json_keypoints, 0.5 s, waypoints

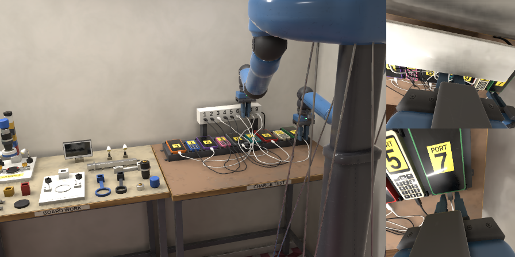R 504 -180 868, -1 -1 -100, -1 -100 1, 21. L 670 61 963, 0 0 -100, -1 -100 0, 15. Base. Camera -1183 803 1608, 91 -23 -34, -25 -97 -3
{"right": {"points": [505.5, -178.7, 988.3, 504.7, -159.2, 868.2, 504.2, -200.0, 868.4]}, "left": {"points": [669.4, 59.9, 1083.0, 669.4, 43.1, 962.9, 669.8, 77.9, 963.1]}, "base": [0.0, 0.0, 0.000]}

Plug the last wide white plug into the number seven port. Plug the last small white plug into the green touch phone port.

{"right": {"points": [504.8, -179.0, 989.1, 503.9, -159.4, 869.0, 503.5, -200.2, 869.3]}, "left": {"points": [667.6, 60.1, 1083.5, 667.0, 37.9, 963.4, 667.5, 83.7, 963.6]}, "base": [-0.1, 0.0, 0.000]}
